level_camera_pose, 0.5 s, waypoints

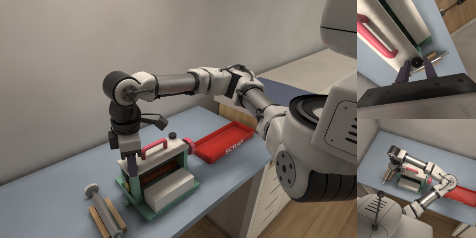R -122 405 445, 0 100 0, 30 0 -95, 34. Base. Camera 555, 0 50 87, 100 0 0
R469601361500600500530500405034 B500500500

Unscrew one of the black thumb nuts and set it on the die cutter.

R470601361499600500476499403034
